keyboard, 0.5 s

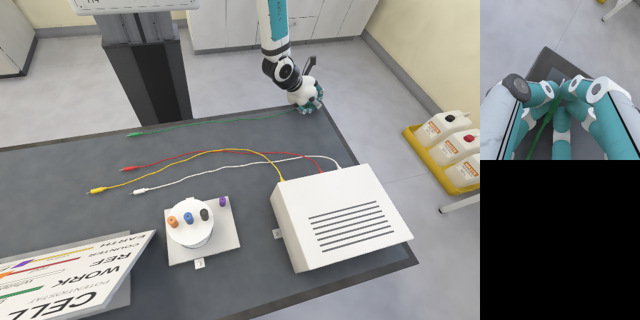R 306 565 588, 70 70 18, 2 23 -97, 15, tips 0 -14 146, 13 -4 146, 9 12 146, -8 15 147, -16 -7 148. Base. Camera 1444, 6 86 51, 100 -6 0

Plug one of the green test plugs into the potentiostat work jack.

> r29 x1 ring -1 -3 -1 little 1 3 -1
